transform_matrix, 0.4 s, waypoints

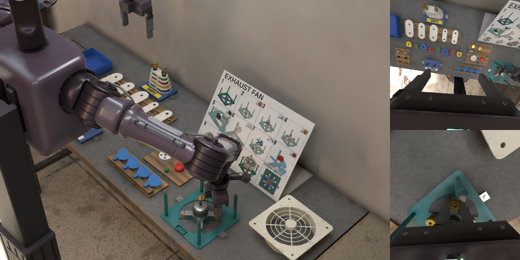R 374 -372 40, 0 1 -100, -62 -78 0, 22. L 510 115 467, 0 0 -100, 0 -100 0, 110. Base. Camera -576 -1173 1452, 55 52 -65, 68 -73 -1
right matrix: 0.783 -0.622 -0.001 0.374 -0.622 -0.783 0.005 -0.372 -0.004 -0.003 -1.000 0.040; gripper: 0.022
left matrix: 1.000 0.000 0.000 0.510 0.000 -1.000 0.001 0.115 0.000 -0.001 -1.000 0.467; gripper: 0.110
base: 0.000 0.000 0.000

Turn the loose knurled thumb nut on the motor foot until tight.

right matrix: 0.682 -0.731 0.005 0.374 -0.731 -0.682 0.001 -0.373 0.002 -0.004 -1.000 0.041; gripper: 0.000
left matrix: 1.000 -0.001 -0.001 0.511 -0.001 -1.000 0.001 0.114 -0.001 -0.001 -1.000 0.467
